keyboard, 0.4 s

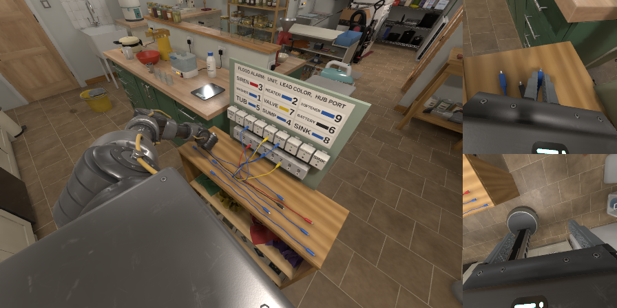R 509 303 -136, 0 100 0, 67 0 -74, 110. L -152 700 767, -20 64 74, 96 -3 29, 11. Base. Head 48 47. Camera 745, 0 73 68, 100 0 0

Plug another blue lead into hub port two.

L> d12 r23 s29 i1 e16 l4 x11
